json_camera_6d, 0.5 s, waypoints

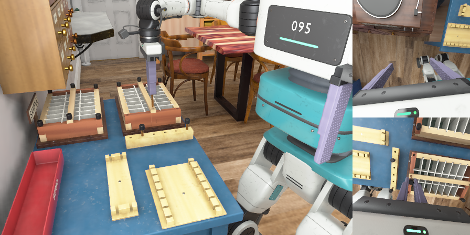R -84 -97 964, 0 88 47, -27 -45 85, 17. L 246 81 348, 0 88 47, -49 -41 77, 128. Base. Camera 1263, 0 -88 -47
{"right": {"position": [-0.084, -0.097, 0.964], "rotation": [-0.962, 0.127, -0.243, -0.275, -0.452, 0.848], "gripper": 0.017}, "left": {"position": [0.246, 0.081, 0.348], "rotation": [-0.874, 0.226, -0.430, -0.486, -0.409, 0.772], "gripper": 0.128}, "base": [0.000, 0.000, 0.000]}

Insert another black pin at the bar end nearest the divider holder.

{"right": {"position": [-0.084, -0.086, 0.968], "rotation": [-0.962, 0.127, -0.243, -0.274, -0.452, 0.849], "gripper": 0.008}, "left": {"position": [0.246, 0.081, 0.348], "rotation": [-0.874, 0.226, -0.430, -0.486, -0.409, 0.772], "gripper": 0.128}, "base": [0.000, 0.000, 0.000]}
